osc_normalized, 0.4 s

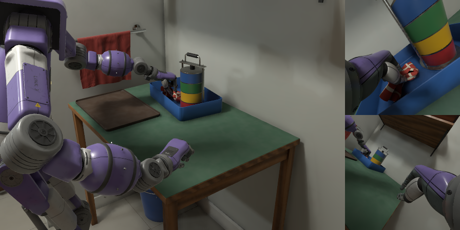R 403 -256 882, 50 45 -74, 56 49 67, 5, tips 15 32 125, 16 60 126, 7 44 74, -10 40 66. L 568 407 827, 31 2 -95, -95 -4 -31, 0, tips 15 -39 125, 17 -53 126, 6 -45 63, -10 -43 56. Base. Camera 134 -1113 1461, 24 87 -43, 96 -28 -2

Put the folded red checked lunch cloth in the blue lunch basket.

[0.000, 0.000, 0.000, 0.000, 0.000, 0.000, 0.89, 0.000, 0.000, 0.000, 0.000, 0.000, 0.000, 0.000, 0.000, 0.000, 0.000, 0.000, 0.000, -0.029, -0.020, -0.053, -0.001, 0.032, 0.000, 1.00, 0.000, 0.000, 0.000, 0.001, -0.002, 0.007, 0.000, 0.000, 0.000, 0.000, 0.000, 0.000, 0.000, 0.000, 0.000]
